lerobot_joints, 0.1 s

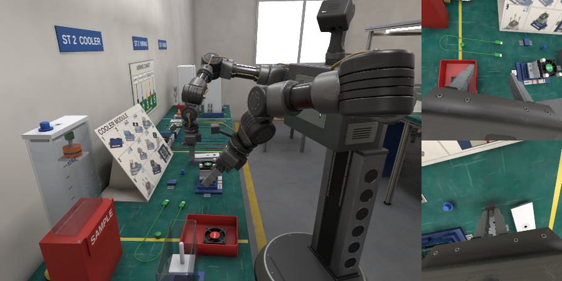R joints 103 23 -122 93 -63 11 -5, 556 -212 40, 0 -1 -100, -26 -97 0, 13. L joints 109 42 -113 124 -49 -23 -44, 557 184 151, 54 -31 -79, -50 -87 0, 76. Torso joints 652. Base. Camera 701 826 506, -21 -91 -35, -97 22 -1
{"right_j1.pos": 103.4, "right_j2.pos": 22.6, "right_j3.pos": -122.3, "right_j4.pos": 93.3, "right_j5.pos": -62.7, "right_j6.pos": 10.8, "right_j7.pos": -5.1, "right_grip.pos": 12, "left_j1.pos": 109.3, "left_j2.pos": 42.0, "left_j3.pos": -113.2, "left_j4.pos": 124.3, "left_j5.pos": -48.5, "left_j6.pos": -22.8, "left_j7.pos": -43.7, "left_grip.pos": 69, "t1.pos": 651.9, "forward.pos": 0.0, "left.pos": 0.0, "turn_left.pos": 0.0}

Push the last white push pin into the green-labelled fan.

{"right_j1.pos": 103.4, "right_j2.pos": 22.5, "right_j3.pos": -122.3, "right_j4.pos": 93.1, "right_j5.pos": -62.6, "right_j6.pos": 10.8, "right_j7.pos": -5.2, "right_grip.pos": 0, "left_j1.pos": 109.3, "left_j2.pos": 42.0, "left_j3.pos": -113.2, "left_j4.pos": 124.3, "left_j5.pos": -48.5, "left_j6.pos": -22.8, "left_j7.pos": -43.7, "left_grip.pos": 69, "t1.pos": 651.9, "forward.pos": 0.0, "left.pos": 0.0, "turn_left.pos": 0.0}
